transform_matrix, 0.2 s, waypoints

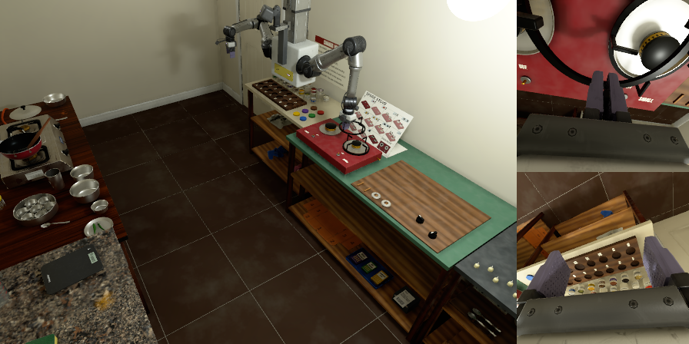R 199 -531 1138, 0 0 -100, -29 -96 0, 94. L 40 584 969, 0 0 -100, 0 100 0, 5. Base. Camera 1593 1843 2165, -44 -64 -63, -82 58 -1
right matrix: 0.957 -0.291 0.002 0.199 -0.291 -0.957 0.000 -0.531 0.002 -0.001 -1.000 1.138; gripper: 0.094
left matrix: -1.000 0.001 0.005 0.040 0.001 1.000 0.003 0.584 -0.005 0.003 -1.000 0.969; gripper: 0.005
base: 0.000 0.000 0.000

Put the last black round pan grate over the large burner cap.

right matrix: 0.957 -0.291 0.002 0.199 -0.291 -0.957 0.001 -0.530 0.002 -0.001 -1.000 1.138
left matrix: -1.000 0.001 0.001 0.040 0.001 1.000 0.003 0.585 -0.001 0.003 -1.000 0.970; gripper: 0.000
base: -0.003 -0.056 -0.018
